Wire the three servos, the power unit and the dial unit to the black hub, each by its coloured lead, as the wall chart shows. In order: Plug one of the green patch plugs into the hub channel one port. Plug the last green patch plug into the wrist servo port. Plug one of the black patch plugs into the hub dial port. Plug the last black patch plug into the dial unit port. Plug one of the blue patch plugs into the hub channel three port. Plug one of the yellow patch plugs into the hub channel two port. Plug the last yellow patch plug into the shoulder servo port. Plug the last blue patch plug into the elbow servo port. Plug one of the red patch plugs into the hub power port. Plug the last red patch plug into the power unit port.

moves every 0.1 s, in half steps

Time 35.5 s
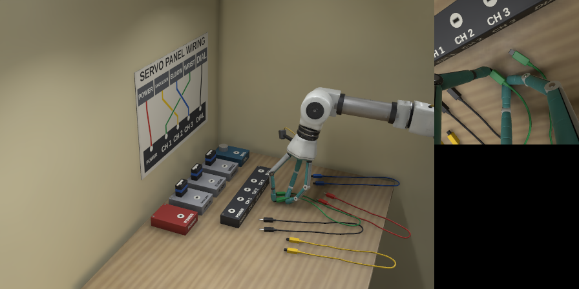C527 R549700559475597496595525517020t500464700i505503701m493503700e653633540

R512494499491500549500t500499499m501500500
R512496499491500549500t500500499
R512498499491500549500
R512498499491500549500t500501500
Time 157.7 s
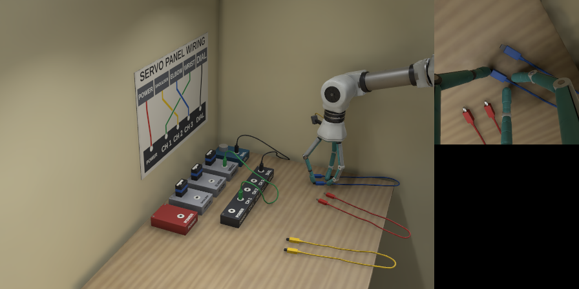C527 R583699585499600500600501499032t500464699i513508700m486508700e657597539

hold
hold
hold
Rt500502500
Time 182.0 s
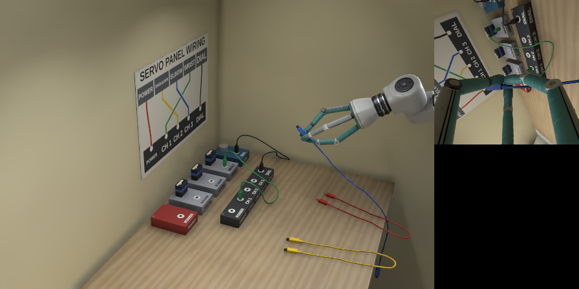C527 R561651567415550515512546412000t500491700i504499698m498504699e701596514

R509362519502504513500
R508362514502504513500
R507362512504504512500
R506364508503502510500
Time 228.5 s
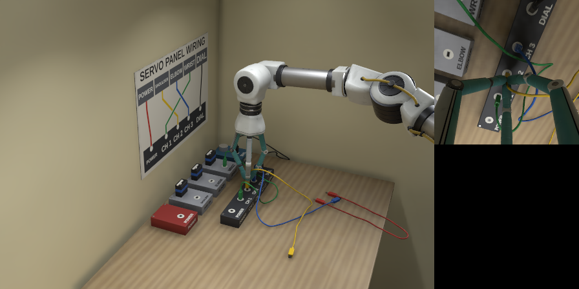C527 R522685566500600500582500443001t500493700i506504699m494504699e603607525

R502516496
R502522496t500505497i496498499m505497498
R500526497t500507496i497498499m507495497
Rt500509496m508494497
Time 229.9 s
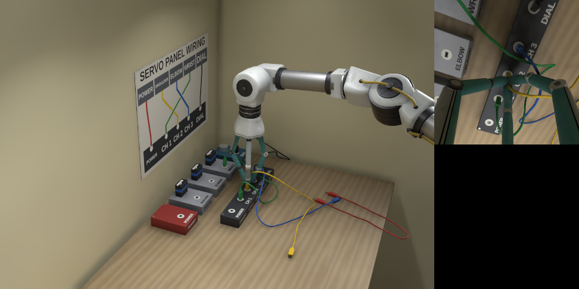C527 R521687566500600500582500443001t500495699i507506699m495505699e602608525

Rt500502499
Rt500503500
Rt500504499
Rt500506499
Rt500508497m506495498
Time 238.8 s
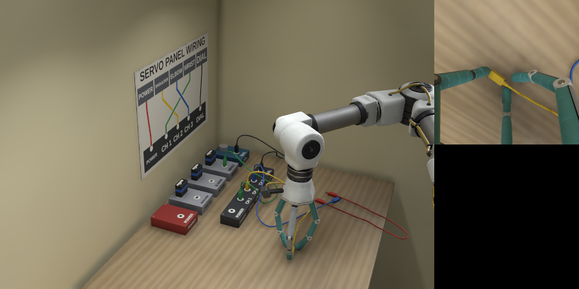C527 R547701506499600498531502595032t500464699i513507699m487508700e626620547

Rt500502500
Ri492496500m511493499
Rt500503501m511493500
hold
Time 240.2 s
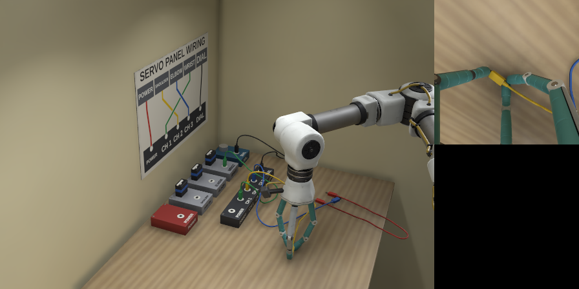C527 R547701506499600498531502595019t500464700i506503700m496501700e626620547

Rt500502502
R502500499498500501500t500502500
R502498503486500505500t500502498
R505494506473500510500t500499497
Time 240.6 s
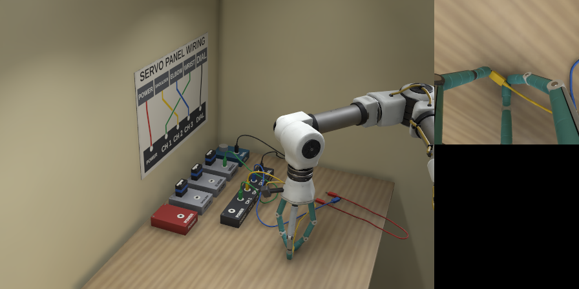C527 R547701506499600497531504595019t500465701i507504700m496502700e628622547

R505492511462500513500t500497497
R505492511456500515500e574608486
R504494509456500515500t500500501
R504496509455500516500
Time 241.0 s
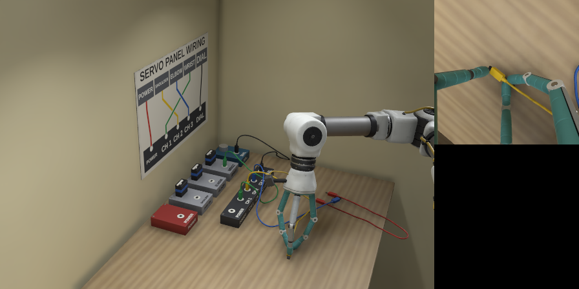C527 R547700506491596474530527592020t500462698i506503700m497501700e639639545

R504498509455500516500t500502501
R504500509453500514500
R504502509455500513500
R506502508456500515500
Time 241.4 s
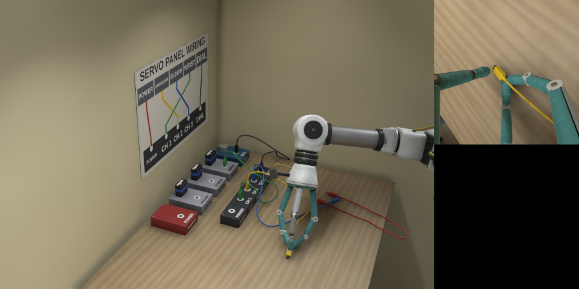C527 R547699507484585451526552581018t500464699i506503700m497501700e647651542

R506502508455500516500
R505504506455500516500
R503506508455500516500
R502506506458500513500
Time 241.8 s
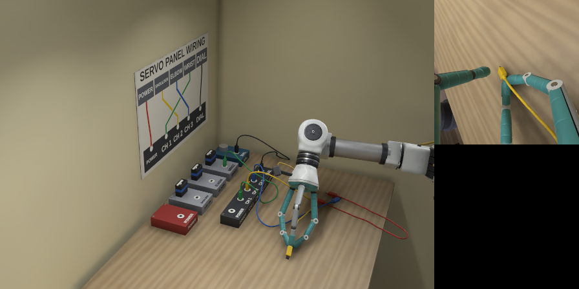C527 R547699507478571433522570568018t500464699i506503700m497501700e650660538

R502504503470500510500e505524489
R503500500482500506500
hold
hold
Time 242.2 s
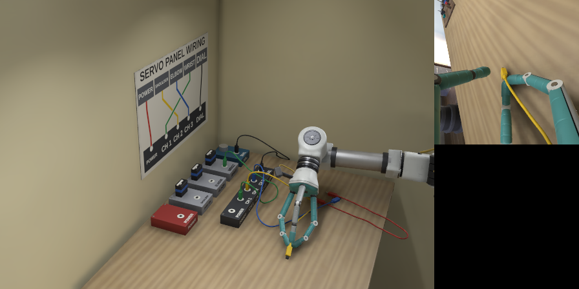C527 R547699507474557422518582555018t500464699i506504700m497501700e651663536

hold
hold
hold
hold
R503498498
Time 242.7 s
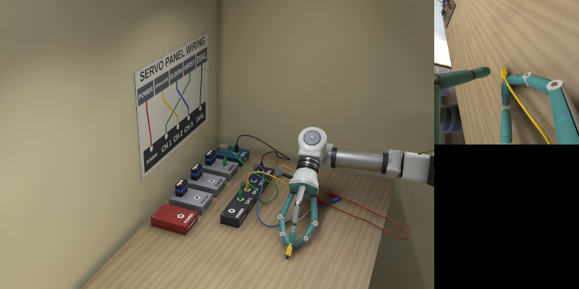C527 R547699507474557422518582554018t500464699i506504700m497501700e651663536

hold
hold
hold
R502496496
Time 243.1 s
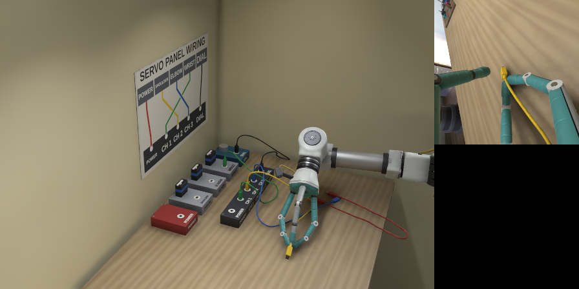C527 R547699507474557422518582554018t500464699i506503700m497501700e651663536

Rm498501500
Rm496503500
hold
Rm498502500
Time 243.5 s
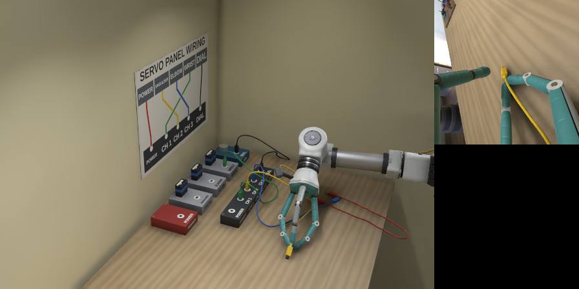C527 R547699507474557422518582555020t500464699i506504700m494503700e651663536

Rm499501500
hold
hold
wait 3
R501498502505490514500
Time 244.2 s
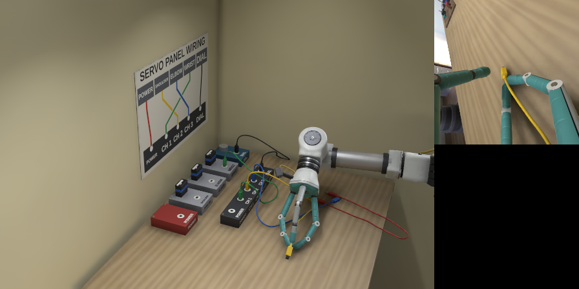C527 R547699507474557422518582554021t500464699i506504700m493504700e651663536

R502496503509480526500
R502496503510480527500
R500496500
R499496496501500502500
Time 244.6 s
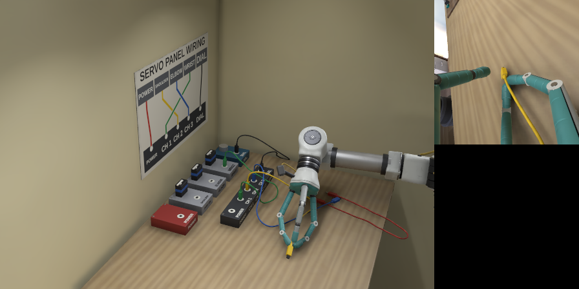C527 R547699507474557422503581559021t500464699i506503700m493504700e651665536

R497498492496508488500
R496498491493514480500
R495498489493516478500
R496498491495514484500
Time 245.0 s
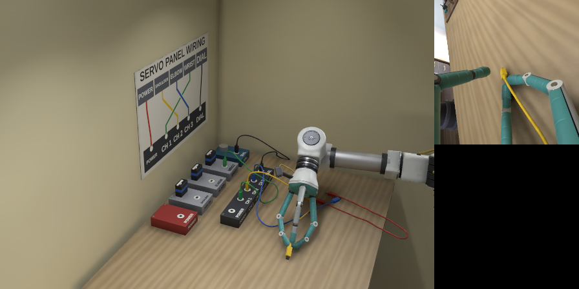C527 R546699507475557422510582557021t500464699i506503700m493504700e650664536

hold
hold
hold
hold
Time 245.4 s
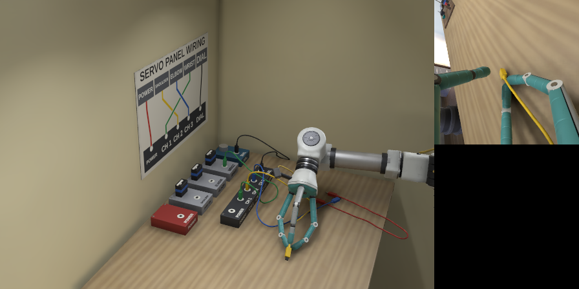C527 R546699506474558422518582555021t500464699i506503700m493504700e651663536

R502494496514500495500
R501492492529502489500
R500488490543504484500
R499490488547504483500
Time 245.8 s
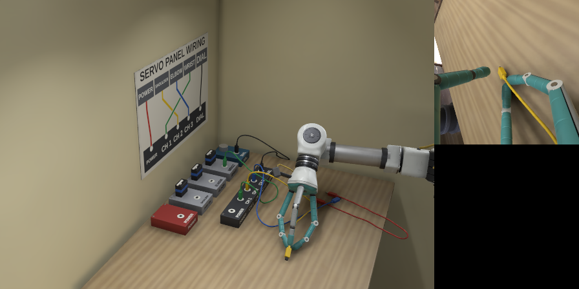C527 R546699506477567430522574564021t500464699i506503700m493504700e650660538

R499490488550504483500
R498492487548504485500
R498492487548504485500
R498496487548504485500
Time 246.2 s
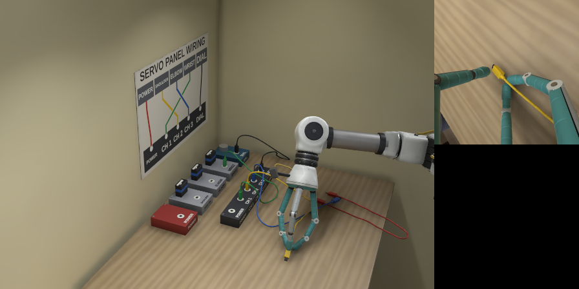C527 R546699506482586451529552580021t500464699i506503700m493504700e647651541

R498498487549504482500
R498500487547502483500
R499500491533502488500
hold
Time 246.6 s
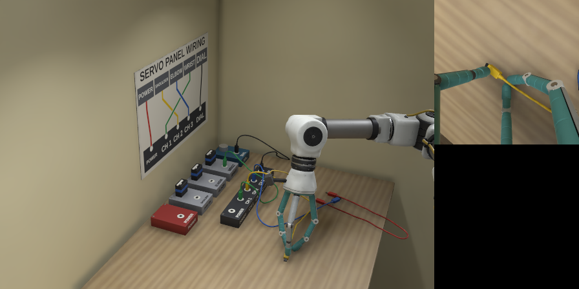C527 R546700506490596473534529589021t500464699i506503700m493504700e639638545

hold
Rm499502500
Rm499503500
Ri500501500m499504500
Rt500487500m499505500
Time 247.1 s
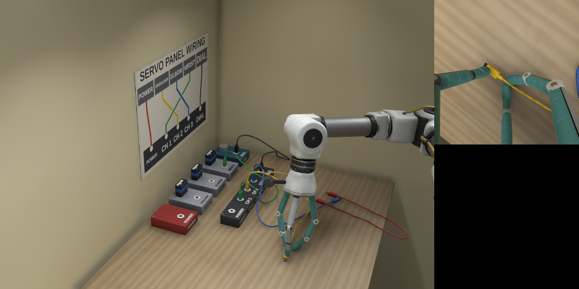C527 R546701506491597477535524590021t500464699i505503699m493505699e638637546

Ri501502500m499504501
hold
Rm498500502
Ri500499500m498498503
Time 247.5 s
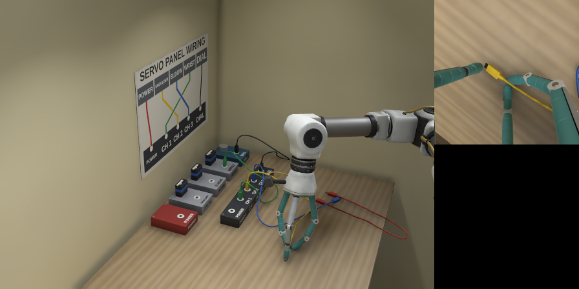C527 R546700506491597477535525590031t500451699i506504699m493506699e638637546

Rm497497503
Rm497496502
hold
Rm496499500
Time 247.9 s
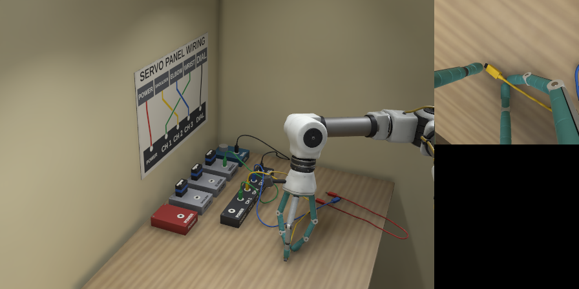C527 R546700506491597477535524590029t500451699i506503699m492502701e638637546

Rm497502499
Rm497505498
Rm499508498
Rm501507499
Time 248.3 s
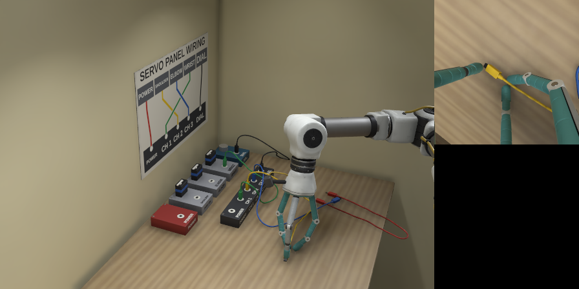C527 R546701506491597477535524590032t500451699i506503699m490506698e638637546

Ri499500501m502500501
R502498496502500499500m502496502
R501498494508502497500m503492502
R500500493515504494500m503491502
